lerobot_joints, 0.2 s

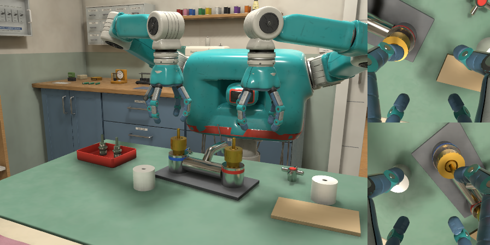R joints 112 41 -88 78 -66 88 155, 512 -102 167, -1 0 -100, 12 99 0, 74, tips 0 -44 123, 44 0 123, 0 44 123, -44 0 123. L joints 102 43 -71 81 -78 98 -151, 512 123 167, 1 0 -100, -85 53 0, 74, tips 0 44 123, 44 0 123, 0 -44 123, -44 0 123. Torso joints 340. Base. Camera 1262 229 338, -91 -35 -23, -36 93 0
{"right_j1.pos": 112.4, "right_j2.pos": 40.7, "right_j3.pos": -87.9, "right_j4.pos": 78.0, "right_j5.pos": -65.7, "right_j6.pos": 88.1, "right_j7.pos": 155.2, "right_grip.pos": 59, "right_thumb_x.pos": 0.0, "right_thumb_y.pos": -43.9, "right_thumb_z.pos": 122.7, "right_index_x.pos": 44.4, "right_index_y.pos": 0.0, "right_index_z.pos": 122.9, "right_middle_x.pos": 0.0, "right_middle_y.pos": 43.8, "right_middle_z.pos": 122.6, "right_ring_x.pos": -43.8, "right_ring_y.pos": 0.0, "right_ring_z.pos": 122.8, "left_j1.pos": 101.8, "left_j2.pos": 42.5, "left_j3.pos": -71.3, "left_j4.pos": 81.2, "left_j5.pos": -77.6, "left_j6.pos": 97.9, "left_j7.pos": -150.7, "left_grip.pos": 59, "left_thumb_x.pos": 0.0, "left_thumb_y.pos": 43.8, "left_thumb_z.pos": 123.2, "left_index_x.pos": 43.8, "left_index_y.pos": 0.0, "left_index_z.pos": 123.1, "left_middle_x.pos": 0.0, "left_middle_y.pos": -43.6, "left_middle_z.pos": 123.1, "left_ring_x.pos": -44.0, "left_ring_y.pos": 0.0, "left_ring_z.pos": 123.1, "t1.pos": 339.9, "forward.pos": 0.0, "left.pos": 0.0, "turn_left.pos": 0.0}

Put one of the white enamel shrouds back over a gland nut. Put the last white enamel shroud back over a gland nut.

{"right_j1.pos": 110.8, "right_j2.pos": 38.5, "right_j3.pos": -88.5, "right_j4.pos": 68.2, "right_j5.pos": -66.9, "right_j6.pos": 89.8, "right_j7.pos": 147.5, "right_grip.pos": 59, "right_thumb_x.pos": 0.0, "right_thumb_y.pos": -44.2, "right_thumb_z.pos": 122.6, "right_index_x.pos": 44.5, "right_index_y.pos": 0.0, "right_index_z.pos": 123.4, "right_middle_x.pos": 0.0, "right_middle_y.pos": 43.5, "right_middle_z.pos": 122.4, "right_ring_x.pos": -44.0, "right_ring_y.pos": 0.0, "right_ring_z.pos": 122.6, "left_j1.pos": 99.4, "left_j2.pos": 50.4, "left_j3.pos": -70.5, "left_j4.pos": 86.1, "left_j5.pos": -77.4, "left_j6.pos": 98.4, "left_j7.pos": -150.5, "left_grip.pos": 59, "left_thumb_x.pos": 0.0, "left_thumb_y.pos": 43.7, "left_thumb_z.pos": 122.9, "left_index_x.pos": 43.6, "left_index_y.pos": 0.0, "left_index_z.pos": 123.0, "left_middle_x.pos": 0.0, "left_middle_y.pos": -43.4, "left_middle_z.pos": 122.9, "left_ring_x.pos": -44.6, "left_ring_y.pos": 0.0, "left_ring_z.pos": 122.8, "t1.pos": 339.9, "forward.pos": -0.1, "left.pos": 0.0, "turn_left.pos": 0.0}
